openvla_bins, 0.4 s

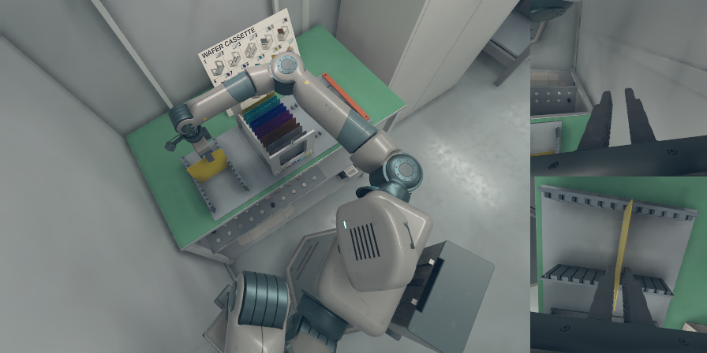R -214 -76 1069, 12 37 92, -53 -76 37, 12. L -85 302 589, -30 51 81, -59 57 -58, 20. Base. Camera 1948, -12 -37 -92

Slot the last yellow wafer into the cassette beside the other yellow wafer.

128 129 129 128 128 128 0 128 128 128 128 128 128 40 128 128 128
